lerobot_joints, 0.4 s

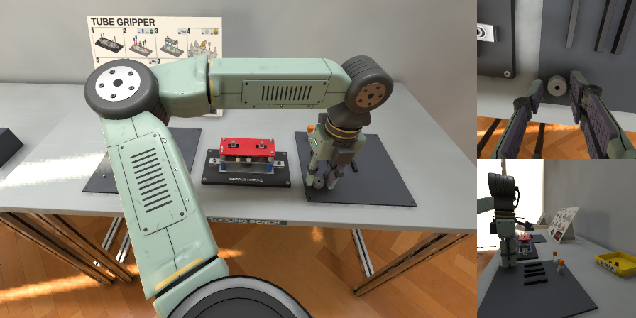R joints -35 109 79 121 69 89 -92, 572 -194 893, 0 0 -100, 8 -100 0, 36. Torso joints 591. Base. Camera 236 1 1320, 68 1 -73, 1 -100 0
{"j1.pos": -34.6, "j2.pos": 108.6, "j3.pos": 79.4, "j4.pos": 120.8, "j5.pos": 68.8, "j6.pos": 89.4, "j7.pos": -92.5, "grip.pos": 30, "t1.pos": 591.4, "forward.pos": 0.0, "left.pos": 0.0, "turn_left.pos": 0.0}

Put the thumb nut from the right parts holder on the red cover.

{"j1.pos": -34.6, "j2.pos": 108.7, "j3.pos": 79.6, "j4.pos": 120.8, "j5.pos": 68.8, "j6.pos": 89.3, "j7.pos": -92.9, "grip.pos": 14, "t1.pos": 591.4, "forward.pos": 0.0, "left.pos": 0.0, "turn_left.pos": 0.0}
